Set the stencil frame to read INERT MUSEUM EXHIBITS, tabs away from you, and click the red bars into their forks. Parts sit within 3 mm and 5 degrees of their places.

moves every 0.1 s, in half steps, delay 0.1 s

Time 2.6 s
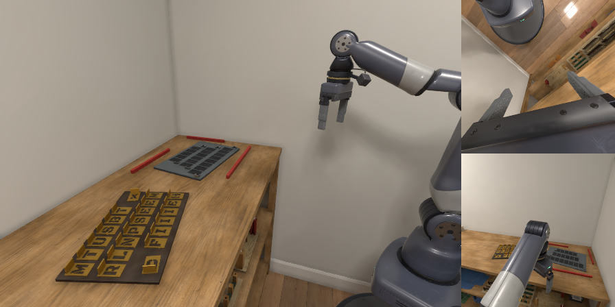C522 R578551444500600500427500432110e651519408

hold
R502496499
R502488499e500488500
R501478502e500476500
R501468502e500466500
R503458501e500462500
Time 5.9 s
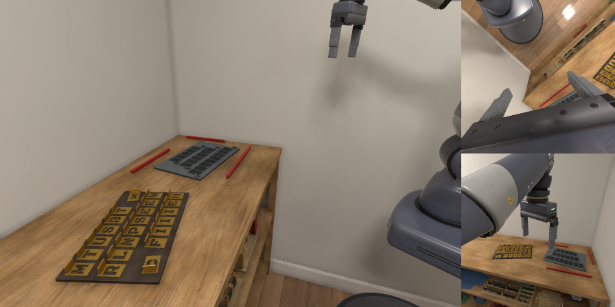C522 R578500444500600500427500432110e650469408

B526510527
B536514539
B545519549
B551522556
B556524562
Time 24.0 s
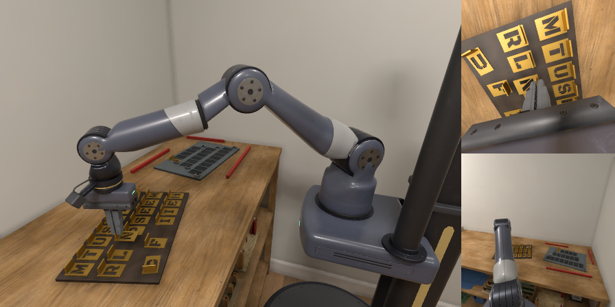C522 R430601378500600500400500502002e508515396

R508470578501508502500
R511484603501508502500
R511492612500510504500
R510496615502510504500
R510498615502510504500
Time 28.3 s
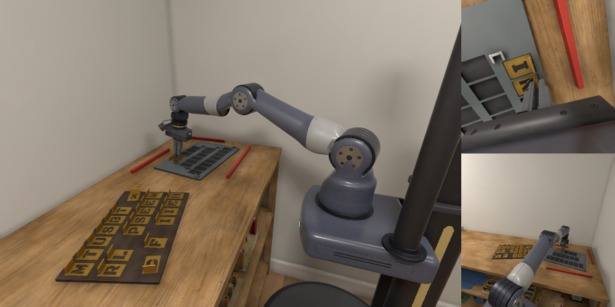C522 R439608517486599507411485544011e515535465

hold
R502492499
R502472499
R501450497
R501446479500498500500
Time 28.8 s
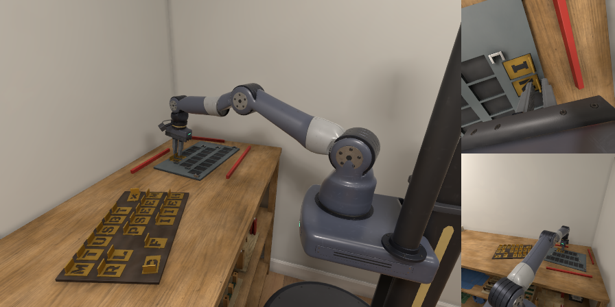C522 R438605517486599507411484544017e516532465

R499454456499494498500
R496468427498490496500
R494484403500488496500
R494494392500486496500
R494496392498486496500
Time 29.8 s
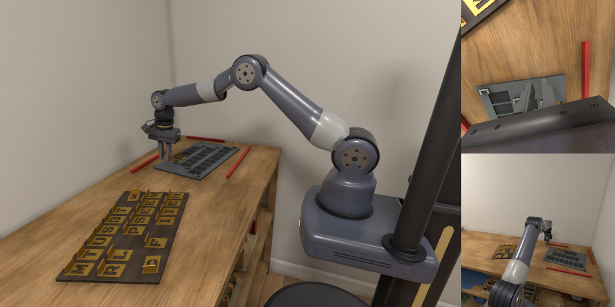C522 R435597474492600503404491526017e515510443

R493498395499486494500
R493500395497486495500
R494500394497486495500
R494500394498486496500
R493502395498486496500
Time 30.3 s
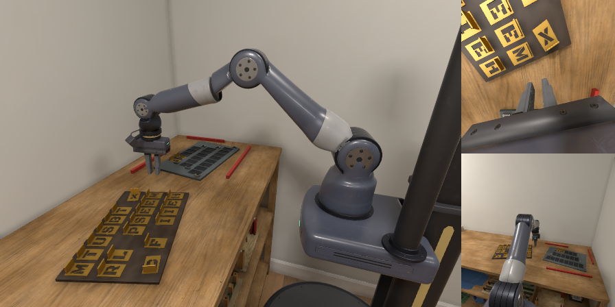C522 R433597445496600502401496513017e513507429

R493510410498488496500
R495516429498492496500
R497518453499494498500
R501516473
R502510490498498501500
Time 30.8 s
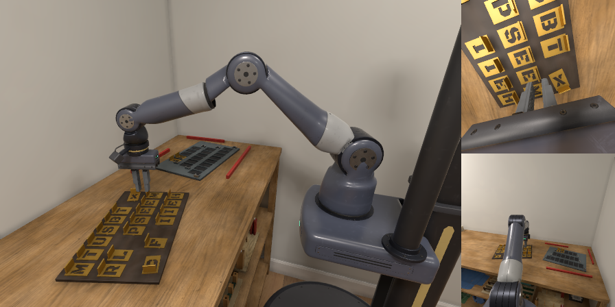C522 R431601422499600501400499503017e510510418

R502502499
hold
hold
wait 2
R504498503
hold
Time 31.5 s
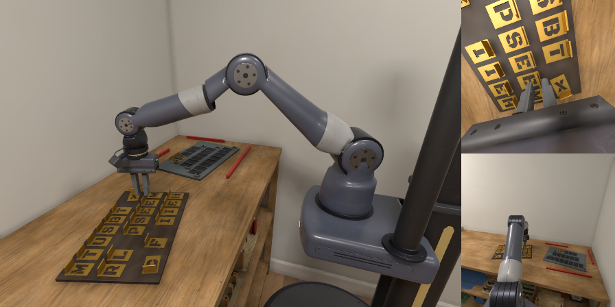C522 R431602421499600500400499502017e510510418

hold
hold
R501512502
R499526503501500497500
R499528503
R503520501500500500500
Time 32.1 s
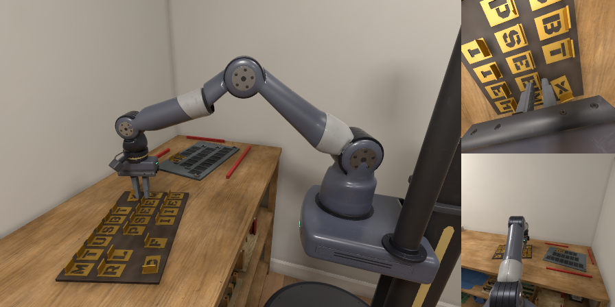C522 R430606422501600500400501502017e508513418

R504508500
hold
hold
R501498502500500500483
R501500502
hold
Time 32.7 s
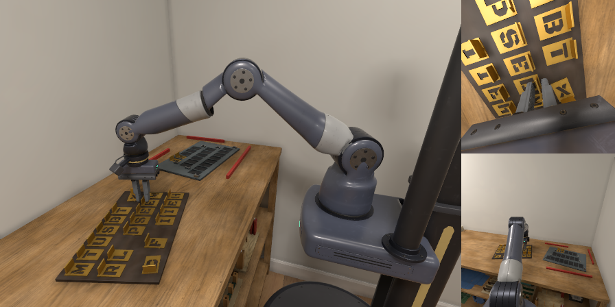C522 R431607422500600500400500502011e508513418

hold
hold
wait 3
R503472501
R504448503
R505442520501502502500
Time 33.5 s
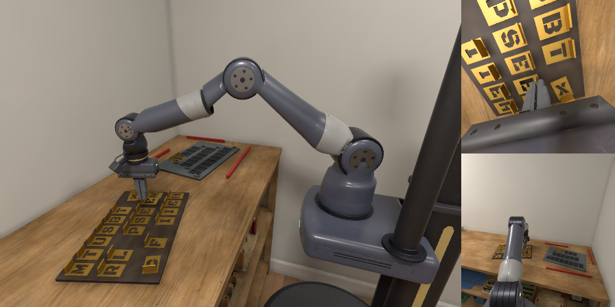C522 R430604422500600500400500502002e508512418

R507454543501504502500
R512470572500508504500
R515482592501512506500
R515492601501512506500
R516498603503512505500
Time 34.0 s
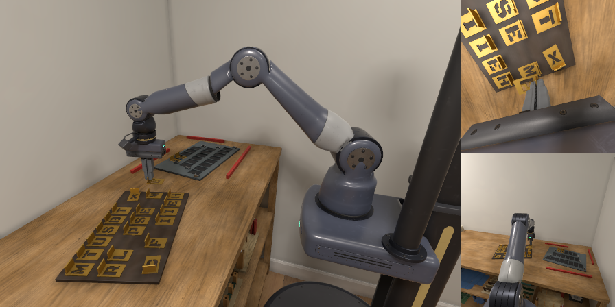C522 R433595439496600501400496509002e513506425

R516500603503514505500
R516498605503514505500
R514498604501512506500
R515498601501512506500
R515498601503512505500
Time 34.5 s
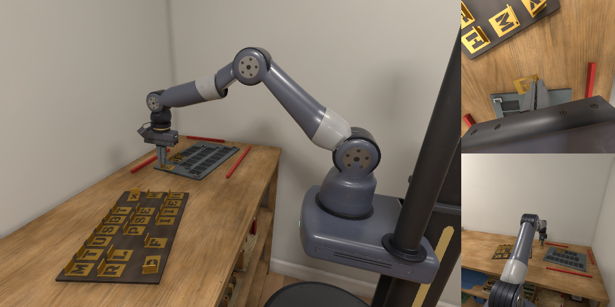C522 R437596470491600503403491522002e517507440

R514496604503512505500
R516498603503512505500
R516500603503512505500
R515498601503512507500
R516498603501512506500
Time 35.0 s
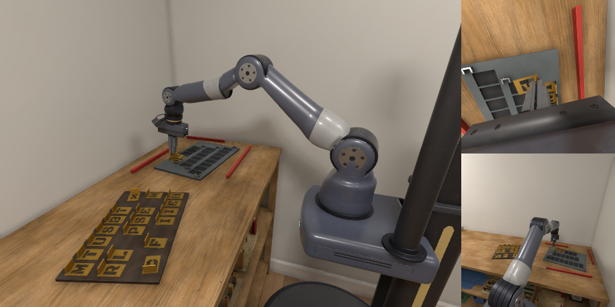C522 R440595498486599506407485533002e519513454

R514500604501514506500
R513504602503512505500
R512510587503510505500
R511514570503508505500
R507518548502506504500
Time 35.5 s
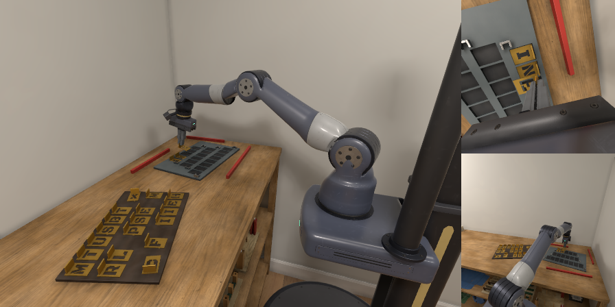C522 R443597521483598508411481541002e520523465

R506518526501504502500
R502510510
hold
hold
hold
hold
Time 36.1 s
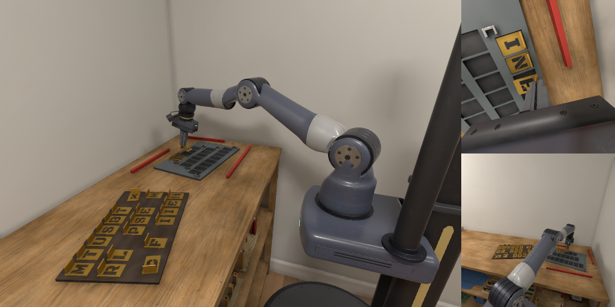C522 R443600526482598509412480543002e520530469

hold
R503498496
hold
R501498497
hold
hold
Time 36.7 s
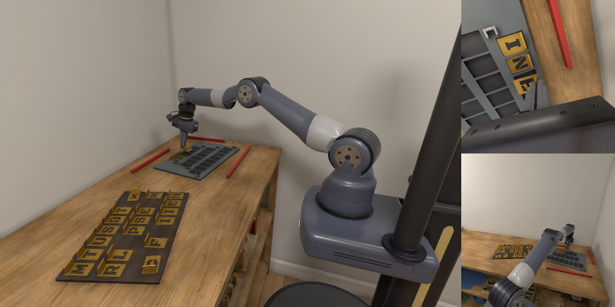C522 R443600526482598509412480543002e520529468

R502512499
R502524499
R502522499
R500512500
R502512499
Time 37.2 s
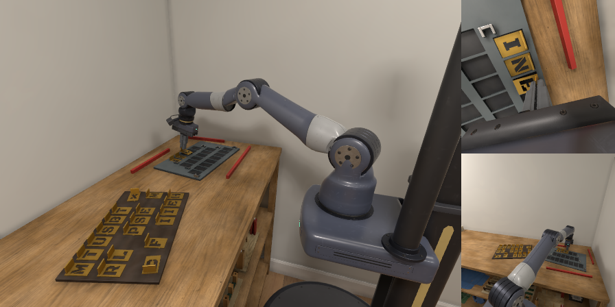C522 R443605526482598509412480543002e519531469

R502512499
hold
R502500499
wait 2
R502502499500500500509
R500508500
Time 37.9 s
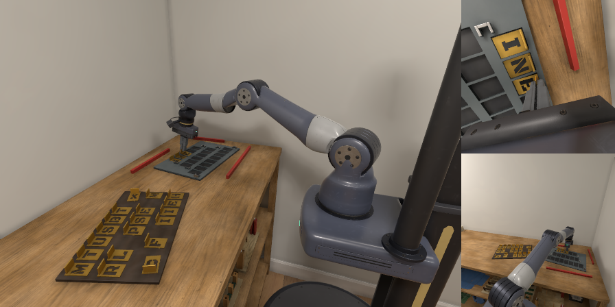C522 R443607526482598509412480543002e519532469

R500512500
R500512500500500500514
hold
hold
R502498499
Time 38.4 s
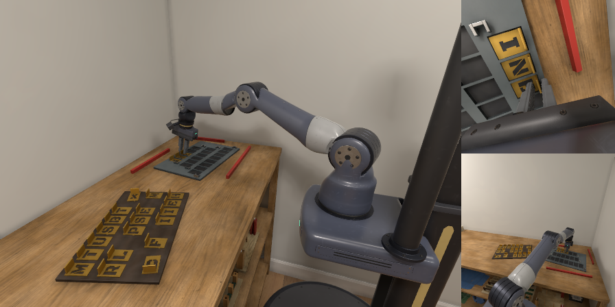C522 R443609526482598509412480543017e519534469

R502494499
R502472499
R502448495
R501444478
R498454454500496500500
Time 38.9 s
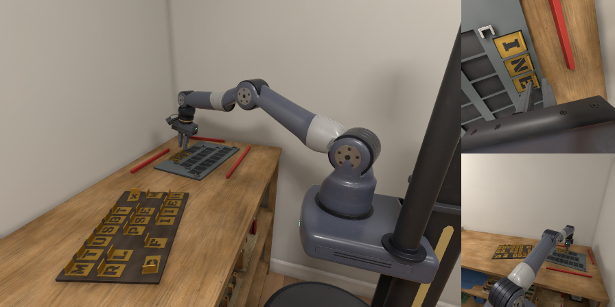C522 R443602526482598509412480543017e519531469

R495470425499494498500
R492482400500492496500
R492492389500492496500
R494496388498492496500
R494500390498492496500
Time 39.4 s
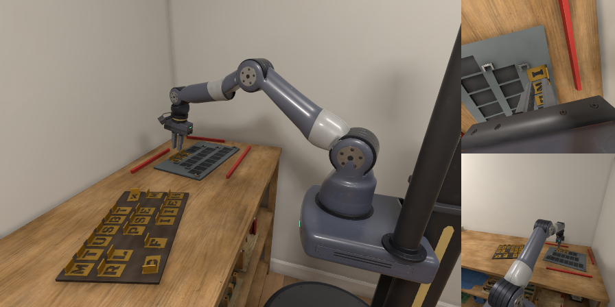C522 R441597502484598508409482538017e520514457

R493498391498492496500
R492498389498492496500
R492498389498492496500
R493498391498492496500
R493498391498492496500
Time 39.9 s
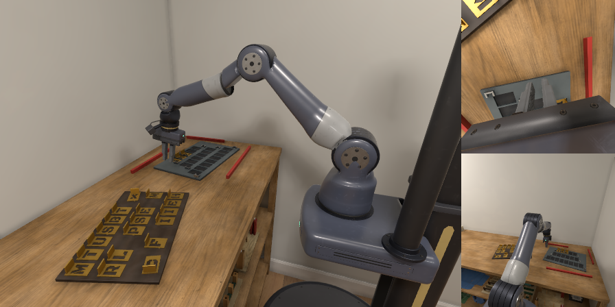C522 R438597469487599506406486530017e519503439

R494500390498492496500
R494498390498492496500
R494498392498492496500
R494500392498492496500
R492498389498492496500
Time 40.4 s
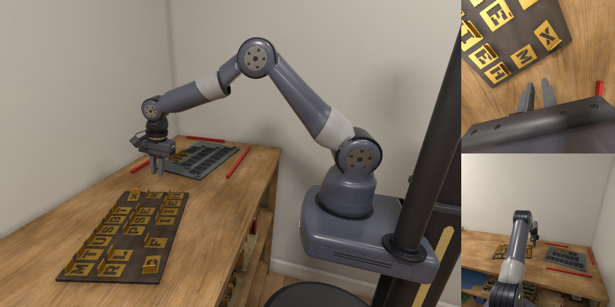C522 R436597442490599504404489524017e518501428

R493496391498492496500
R493498391498492496500
R493500391498492496500
R492498393498492496500
R493498391498492496500
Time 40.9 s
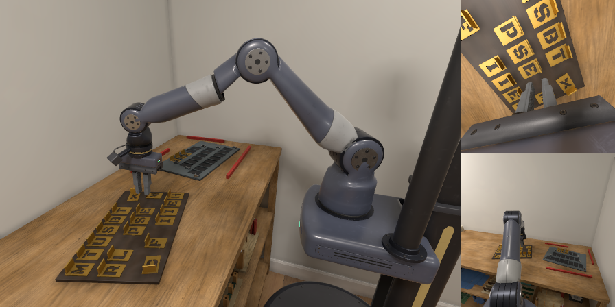C522 R433597409493600503402493516017e515503411

R494498392498492496500
R493498392498490496500
R493498392498490496500
R493498392498492496500
R491500392498492496500
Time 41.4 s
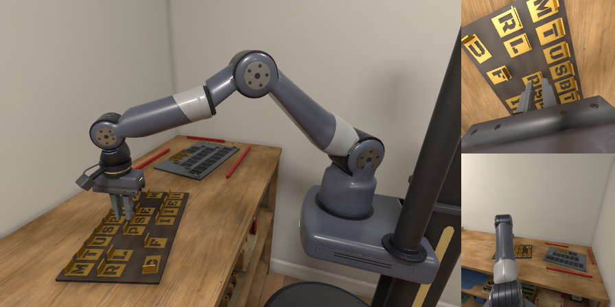C522 R431597382497600502400497509017e512508400

R493504395498492496500
R494510408497494499500
R496514427497496499500
R497518451499496498500
R498518472
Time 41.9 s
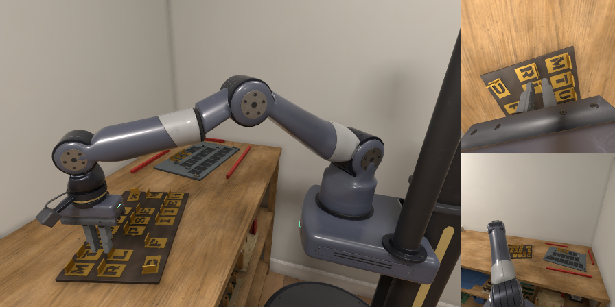C522 R429600357500600501400500503017e507523386

R502510490
hold
hold
R501498502
hold
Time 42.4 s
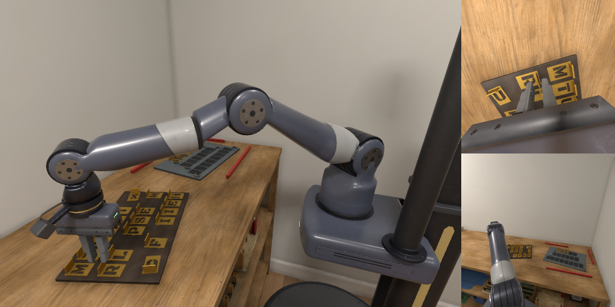C522 R429602355500600501400500502017e507524385

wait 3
R504498503
hold
R504496503
hold
hold
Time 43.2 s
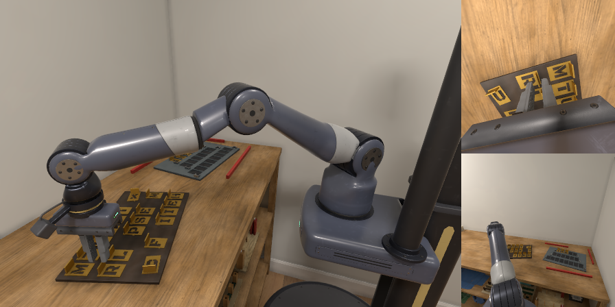C522 R429602355500600501400500502017e507524385

hold
R503512501
R504526500498498501500
R504526500
R503516501498500501483
R501510502
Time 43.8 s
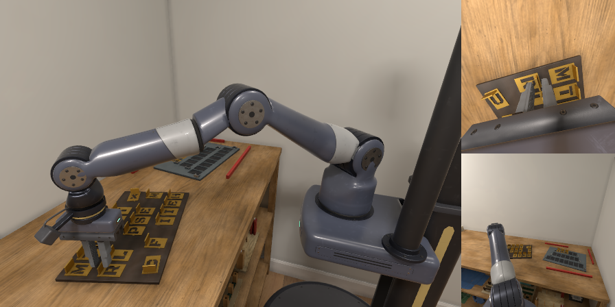C522 R430607355499600500400499502017e507525385

hold
hold
hold
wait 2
R503472501
R504448503
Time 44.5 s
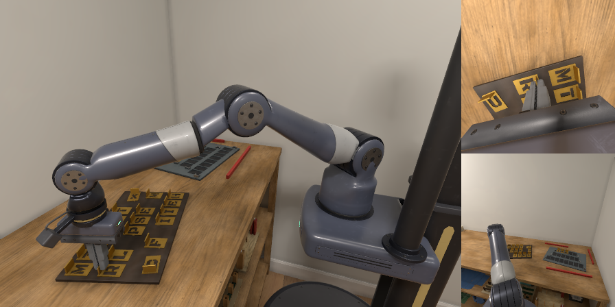C522 R429608356499600499400499502002e506525385

R505440520501502502500
R508454545
R509468575501506502500
R513482598501508502500
R514492609502508504500
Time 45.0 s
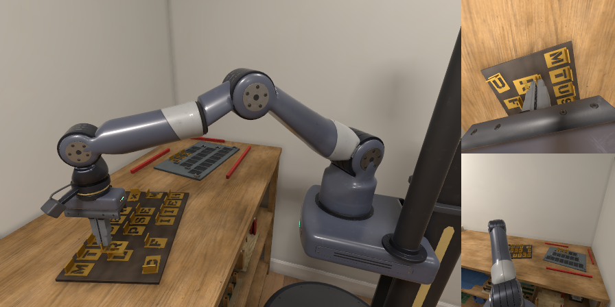C522 R430596364498600500400498504002e510515390

R515496610502508504500
R514498610502506504500
R514498609502506504500
R515498606502508504500
R515498608500508504500
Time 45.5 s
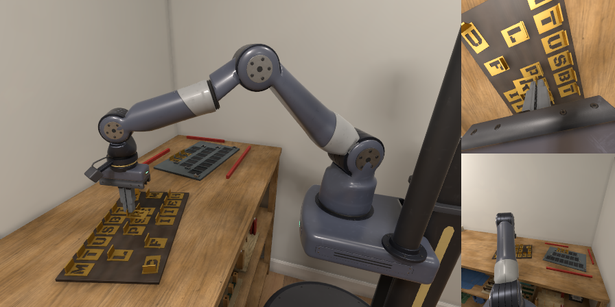C522 R433596394495600501401495511002e514504404

R514498610500508504500
R514496610502508504500
R514498609502508504500
R514498609502508504500
R514498609502508504500
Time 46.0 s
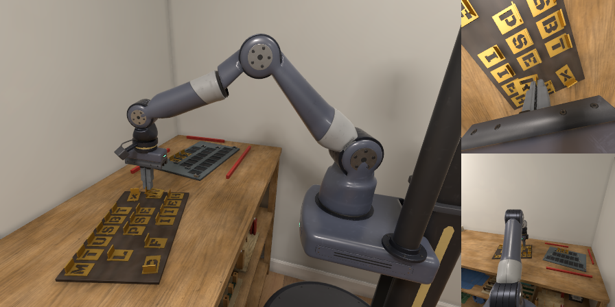C522 R436595423492600502402491518002e518499418

R513498607502508504500
R513498607502508504500
R514498609502508504500
R514498609502506504500
R514498609502506504500
